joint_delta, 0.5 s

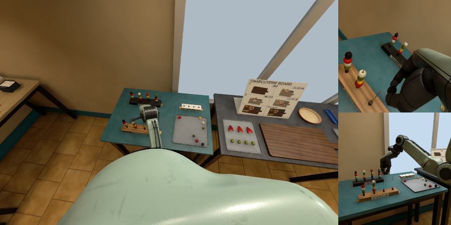R joints 8 4 117 8 -84 1, 580 -8 187, 0 14 -99, 100 -7 -1, 6, tips 20 38 148, 22 73 150, 9 54 76, -14 51 67. Torso joints 779. Base. Camera 97 -24 927, 53 -19 -83, -34 -94 0

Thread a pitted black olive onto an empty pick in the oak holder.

R484501490494513513494t501510497i502489497m500500500r500500500 B500500500
